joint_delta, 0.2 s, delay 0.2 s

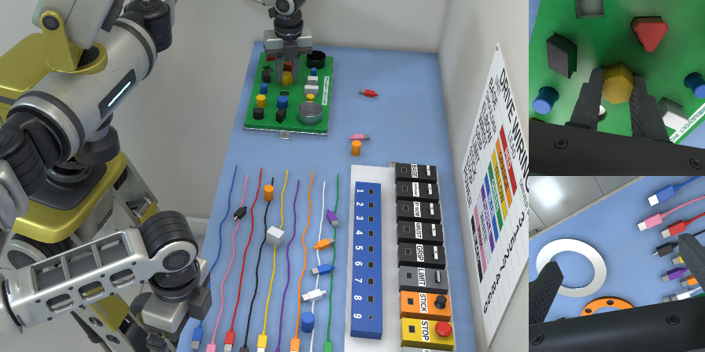R joints 101 72 -91 115 -83 97 -136, 380 -315 982, 0 0 -100, 0 100 0, 110. L joints 87 109 -95 117 87 -83 -53, 255 491 887, 0 0 -100, 87 49 0, 25. Torso joints 378. Base. Camera 680 -759 1800, -26 68 -69, 93 36 0

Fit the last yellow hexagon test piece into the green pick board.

R500499500499500501501500 L496499495499497509501475 B500500500
